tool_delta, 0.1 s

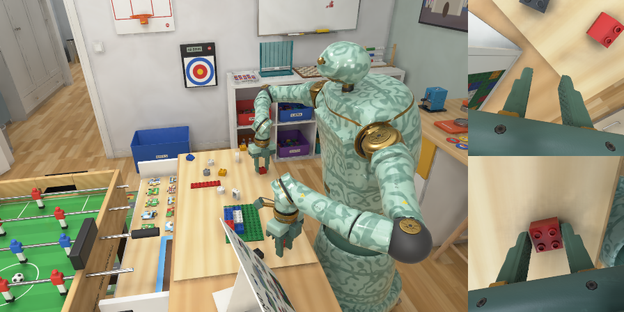R 91 750 1208, -1 100 0, 94 1 35, 37. L 116 699 677, 0 100 0, 72 0 69, 32. Base. Camera 780, -2 49 87, 100 4 0

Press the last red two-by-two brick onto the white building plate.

R500500500500500500463 B500500500
